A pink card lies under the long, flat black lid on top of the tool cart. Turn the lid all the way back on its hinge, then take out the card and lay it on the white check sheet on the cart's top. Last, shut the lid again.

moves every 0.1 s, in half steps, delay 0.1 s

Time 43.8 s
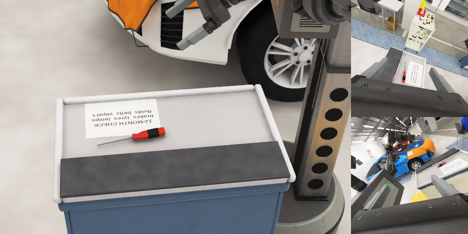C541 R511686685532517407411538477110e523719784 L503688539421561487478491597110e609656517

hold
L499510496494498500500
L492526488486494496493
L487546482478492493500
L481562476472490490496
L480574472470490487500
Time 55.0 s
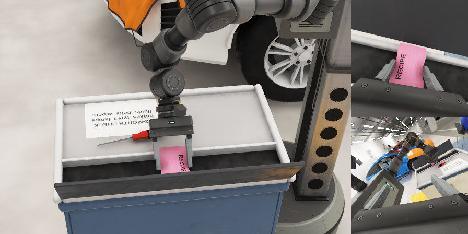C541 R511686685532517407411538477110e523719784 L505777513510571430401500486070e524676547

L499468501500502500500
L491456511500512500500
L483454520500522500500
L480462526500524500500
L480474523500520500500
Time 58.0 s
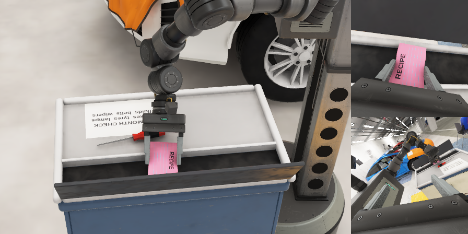C541 R511686685532517407411538477110e523719784 L498777517499572430400500501070e523675549

hold
hold
L500486500
L500472500
L500460500
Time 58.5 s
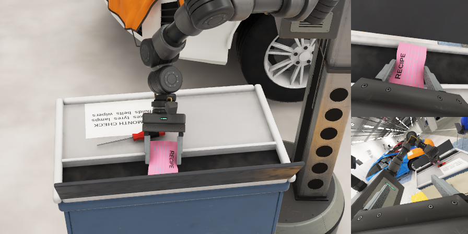C541 R511686685532517407411538477110e523719784 L498776517499572430400500501071e523674549

L503456500
L503460500
L500468500
L499480499
hold
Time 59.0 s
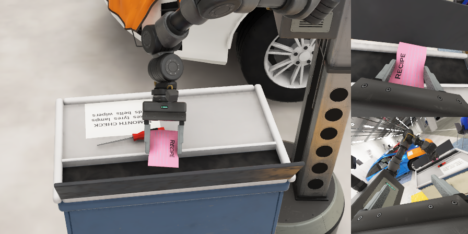C541 R511686685532517407411538477110e523719784 L498767517499572431400500501071e527667548

hold
hold
L488500516500514500500
L476500533503526500500
L468500545503536500500
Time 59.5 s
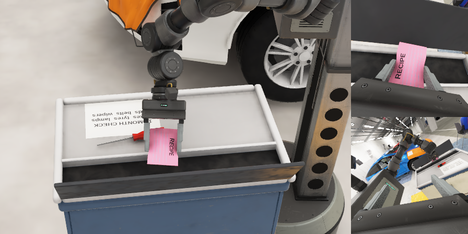C541 R511686685532517407411538477110e523719784 L497766518497572431400500505071e527666548

L466500549503538500500e501496499
L464500553503540500500e506506486
L465502550504540499500e510510481
L465502550503540497500e508504488
L465500550501540499500e505500493
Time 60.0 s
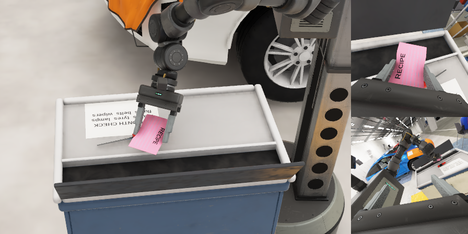C541 R511687685531517407411538477110e523719784 L488766531475574437407500537070e528665547

L466500552503540500500e511510479
L466500552504540499500e514514471
L467500551503540497500e514512474
L466500552501540499500e509506484
R500500500 L467500553501540499500e511504485
